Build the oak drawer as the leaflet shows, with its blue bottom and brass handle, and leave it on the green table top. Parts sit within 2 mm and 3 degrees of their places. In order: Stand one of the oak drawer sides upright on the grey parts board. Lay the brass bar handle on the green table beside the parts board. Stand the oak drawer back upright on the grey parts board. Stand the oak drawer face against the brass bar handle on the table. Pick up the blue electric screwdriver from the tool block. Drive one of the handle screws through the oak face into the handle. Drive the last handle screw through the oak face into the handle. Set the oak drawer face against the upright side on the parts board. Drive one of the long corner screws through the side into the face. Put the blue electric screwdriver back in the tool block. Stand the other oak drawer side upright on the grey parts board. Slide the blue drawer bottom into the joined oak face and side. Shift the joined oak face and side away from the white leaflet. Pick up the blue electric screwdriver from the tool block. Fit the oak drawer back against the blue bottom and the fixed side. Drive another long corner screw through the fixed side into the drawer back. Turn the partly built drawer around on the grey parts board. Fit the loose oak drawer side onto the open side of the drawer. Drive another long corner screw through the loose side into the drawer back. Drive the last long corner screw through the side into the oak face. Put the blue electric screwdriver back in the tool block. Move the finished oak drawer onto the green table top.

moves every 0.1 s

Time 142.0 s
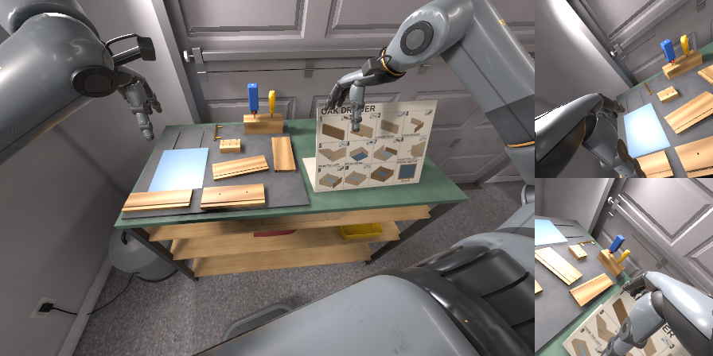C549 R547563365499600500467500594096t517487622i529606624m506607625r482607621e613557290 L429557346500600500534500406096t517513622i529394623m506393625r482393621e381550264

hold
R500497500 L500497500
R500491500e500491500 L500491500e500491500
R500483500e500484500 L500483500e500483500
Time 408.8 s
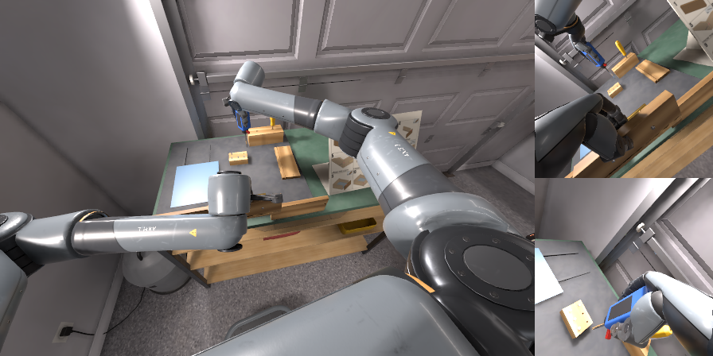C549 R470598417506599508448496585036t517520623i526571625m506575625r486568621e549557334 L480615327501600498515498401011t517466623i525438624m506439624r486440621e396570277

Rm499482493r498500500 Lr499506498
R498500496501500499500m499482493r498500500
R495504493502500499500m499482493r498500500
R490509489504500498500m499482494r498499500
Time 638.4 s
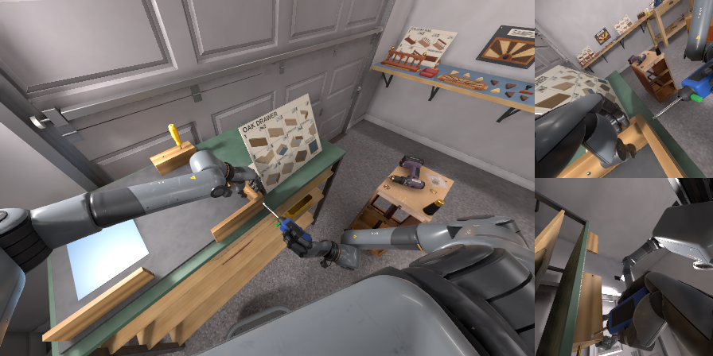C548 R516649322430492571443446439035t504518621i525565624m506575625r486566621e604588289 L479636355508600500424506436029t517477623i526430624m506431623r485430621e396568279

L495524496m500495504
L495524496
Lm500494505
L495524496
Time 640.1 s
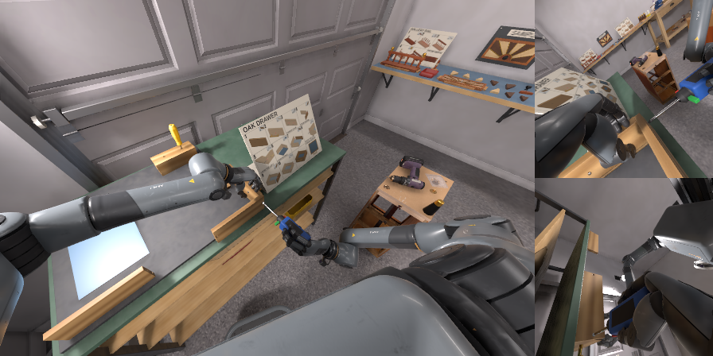C548 R516650324430492571443446438035t504518621i525565624m506575625r486566621e603588291 L479636355509600503424509436030t517477623i526430625m506431624r485430621e395569279

hold
R499500504
hold
Lm500489506
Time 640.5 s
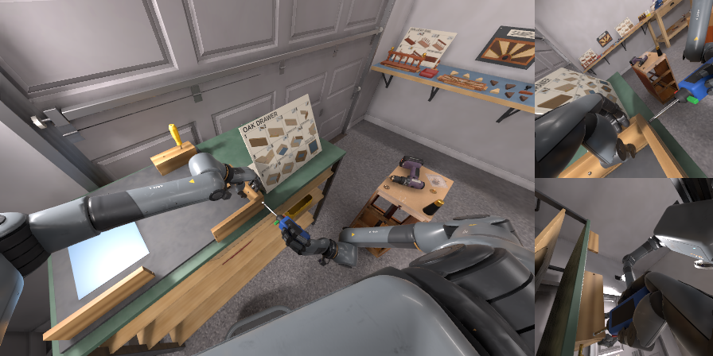C548 R515649324430492571443446438035t504518621i525565624m506575625r486566621e603589291 L479636355509600503424509436030t517477623i526430625m506431624r485430621e395569279

hold
hold
hold
Li500500499
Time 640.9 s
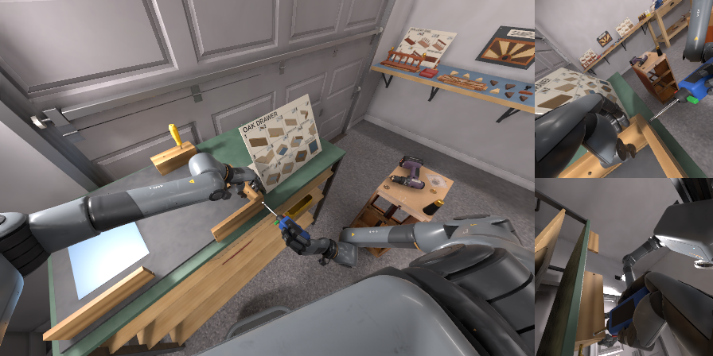C548 R515649324430493571443446438035t504518621i525565624m506575625r486566621e603588291 L479636355509600503424509436030t517477623i526430625m506430624r485430621e395569279

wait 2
R498501505
R497501506
R496500506
R496500507
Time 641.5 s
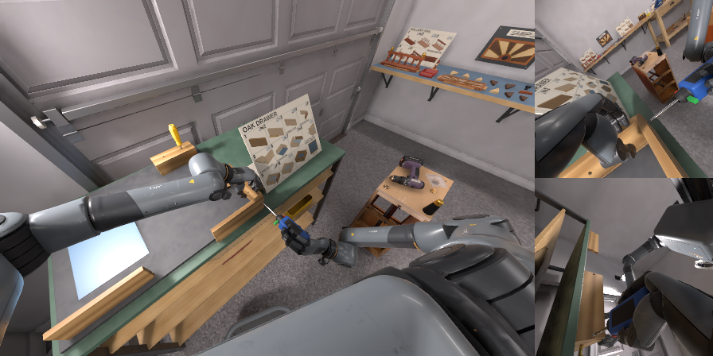C548 R515649324430492571443446438035t504518621i525565624m506575625r486566621e603589291 L479636355508600503424508436030t517477623i526430624m506430624r485430621e395569279

hold
hold
hold
R496501508
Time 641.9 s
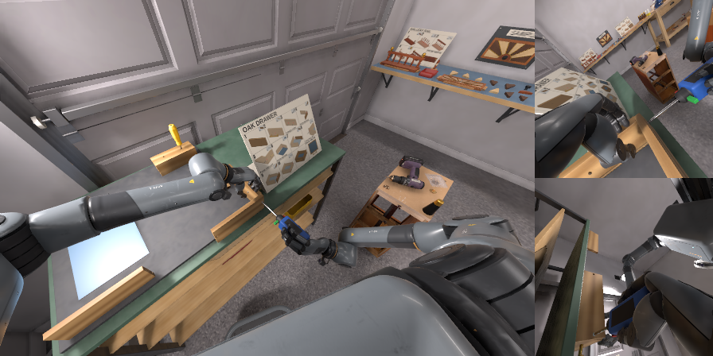C548 R515650324430492571443445439035t505518622i525566624m506575625r486566621e603589291 L479636355508600503424508436030t517477623i526430624m506430624r485430621e395569279

R495500509
R494500509 Lm500489506
hold
R494500510
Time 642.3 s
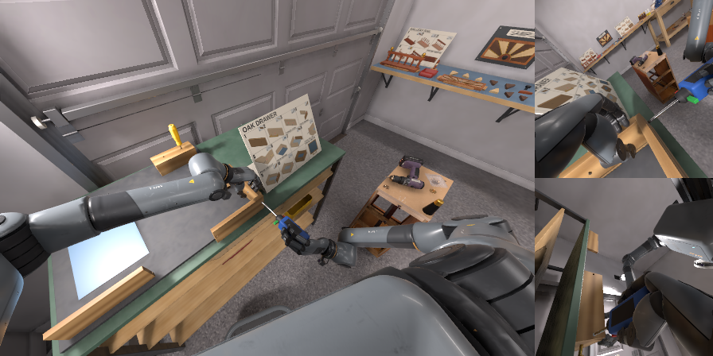C548 R515650325430492571443445439035t505518622i525566624m506575625r486566621e602589291 L478636355508600503424508435030t517477623i526430624m506430624r485430621e394570279

hold
R493500510
Rt516547482r500494498
hold
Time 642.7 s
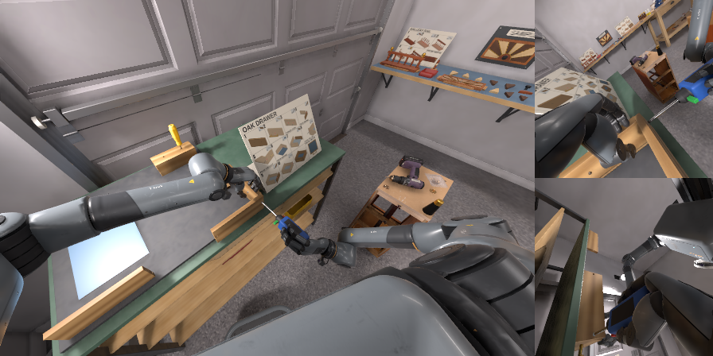C548 R514650325431492571443445439036t508518622i525567624m506574625r486565620e602589291 L478636355508600503424508435030t517477623i526430624m506430624r485430621e394569279

hold
hold
R493501511 Lm500488506
hold
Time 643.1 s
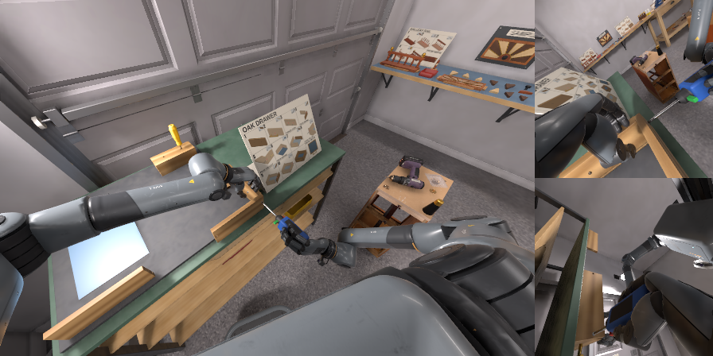C548 R514650325431491572443445439036t512519622i525569624m506574625r486563620e602589291 L478636356508600503424508435030t517477623i526430624m506430624r485430621e394569279

R492500512
R492500512499499498500
hold
hold
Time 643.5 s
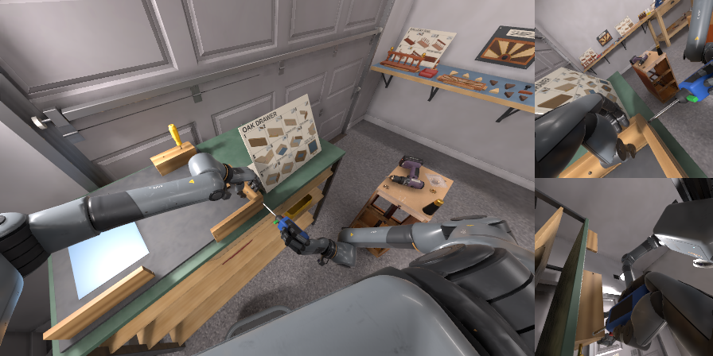C548 R514650325430492571444444439036t513519622i526569624m506574624r486563620e602589291 L478636355508600503424508435029t517477623i526430624m506432623r485430621e394570279

hold
Rr500498500 Li500500501
Li500498502m500482507
Lm500481507
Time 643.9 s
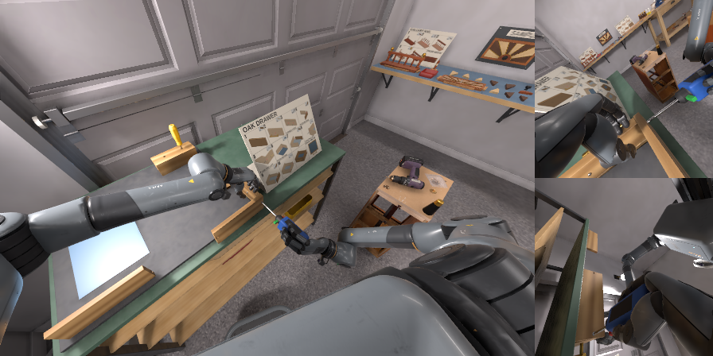C548 R515649325431492571444445439036t513519622i526569624m506574624r486563620e602589292 L478636355508600502424508435026t517477623i525432624m506436623r485430621e394569279

Rr500501500 Li500497502m500480507
R492501512 Lm500479506
R491501513 Li500496501m500478506
Rr500499500 Li500496501m500477506
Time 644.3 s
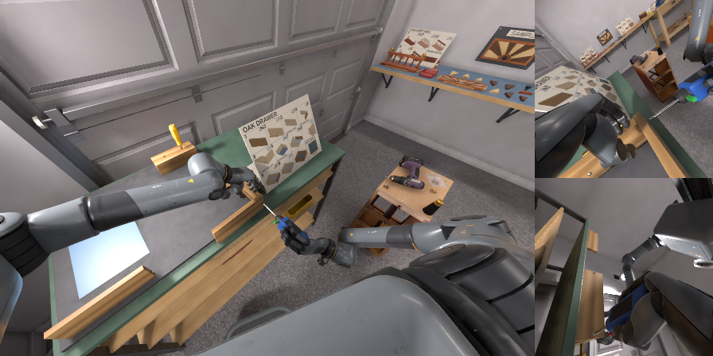C548 R514650325431492572443445439036t513519622i526569624m506574624r486564620e602590292 L478636355508600502425508435027t517477623i525432624m506435624r485430621e394569279

Lm500476506
Li500496502m500475506
hold
Rr500501500 Li500496501m500474505
